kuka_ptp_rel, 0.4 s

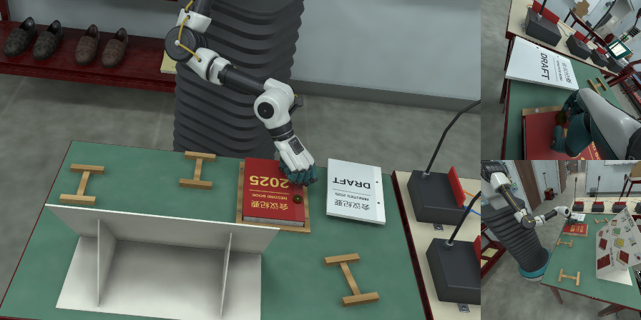R joints -5 32 96 23 -53 13, 424 -418 24, -1 0 -100, 99 -14 0, 16, tips 17 25 106, 17 69 107, 6 43 74, -10 40 66, -22 39 59. Torso joints 430. Base. Camera 765 -1425 991, -34 67 -66, 84 53 11

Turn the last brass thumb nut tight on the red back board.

PTP_REL {A1 6.96, A2 6.80, A3 -8.46, A4 33.93, A5 -6.96, A6 -47.63}
GRIP(16.5)
